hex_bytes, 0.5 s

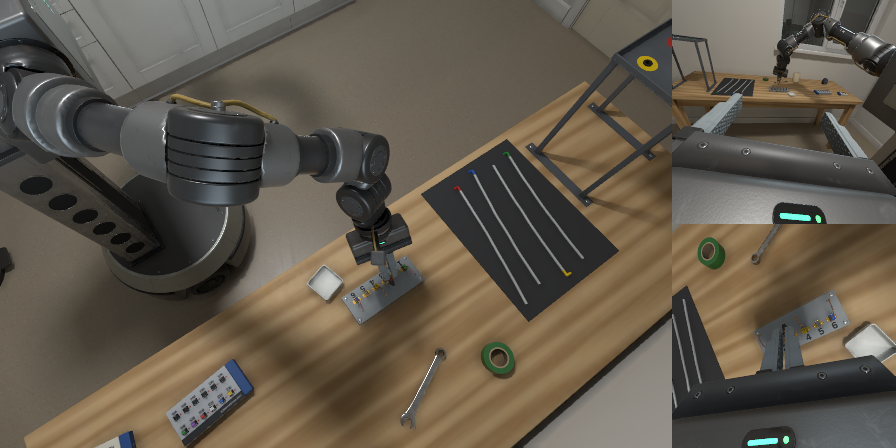R 99 750 198, 28 86 -43, -93 13 -34, 5. L -253 519 933, 41 7 -91, -91 10 -40, 110. Camera 1567, -1 93 38, 100 1 0

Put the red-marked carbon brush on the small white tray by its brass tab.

7D0A9364393F78441FF20800800800800800800000
